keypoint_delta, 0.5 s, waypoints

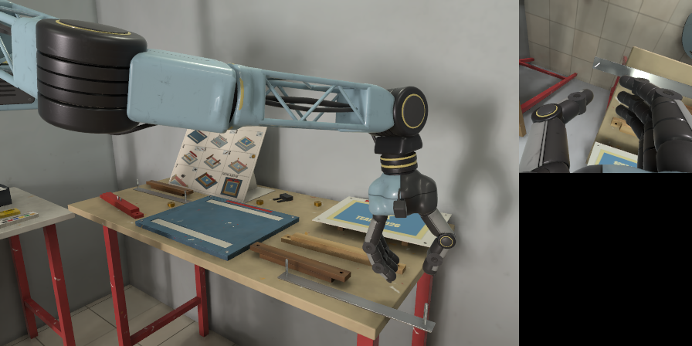R 268 336 628, 16 99 -4, -90 16 42, 42, tips 0 -34 176, 30 32 178, 0 32 178, -30 32 178. Camera 433, -1 25 97, 100 2 0

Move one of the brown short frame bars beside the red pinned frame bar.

R430513586580452532574495468t500500500i500499500m500500500r500499500
